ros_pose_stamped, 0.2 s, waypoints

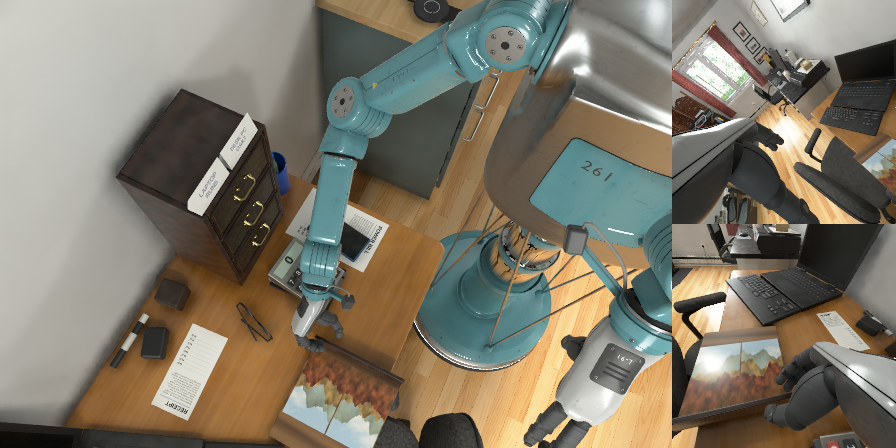R 451 -327 95, 3 56 -83, 78 -53 -33, 31, tips 15 24 125, 21 70 125, 4 70 125. L 472 -30 602, 0 0 -100, -100 0 0, 96, tips 15 12 123, 21 -106 124, 4 -106 125. Camera 633 -221 1222, -35 -17 -92, -45 89 0
right_pose: {position: {x: 0.4510, y: -0.3274, z: 0.0953}, orientation: {x: -0.863, y: -0.411, z: -0.143, w: 0.258}}
right_gripper: {position: 0.0309}
right_thumb: {thumb_x: 0.0150, thumb_y: 0.0240, thumb_z: 0.1245}
right_index: {index_x: 0.0211, index_y: 0.0697, index_z: 0.1254}
right_middle: {middle_x: 0.0042, middle_y: 0.0701, middle_z: 0.1253}
left_pose: {position: {x: 0.4719, y: -0.0302, z: 0.6020}, orientation: {x: 0.708, y: -0.707, z: 0.000, w: 0.000}}
left_gripper: {position: 0.0960}
left_thumb: {thumb_x: 0.0152, thumb_y: 0.0120, thumb_z: 0.1231}
left_index: {index_x: 0.0212, index_y: -0.1057, index_z: 0.1242}
left_middle: {middle_x: 0.0041, middle_y: -0.1062, middle_z: 0.1253}

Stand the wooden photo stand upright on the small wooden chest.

right_pose: {position: {x: 0.4529, y: -0.3262, z: 0.0903}, orientation: {x: -0.864, y: -0.408, z: -0.146, w: 0.258}}
right_gripper: {position: 0.0306}
right_thumb: {thumb_x: 0.0152, thumb_y: 0.0239, thumb_z: 0.1245}
right_index: {index_x: 0.0210, index_y: 0.0699, index_z: 0.1247}
right_middle: {middle_x: 0.0042, middle_y: 0.0696, middle_z: 0.1254}
left_pose: {position: {x: 0.4719, y: -0.0303, z: 0.6020}, orientation: {x: 0.708, y: -0.707, z: 0.000, w: 0.000}}
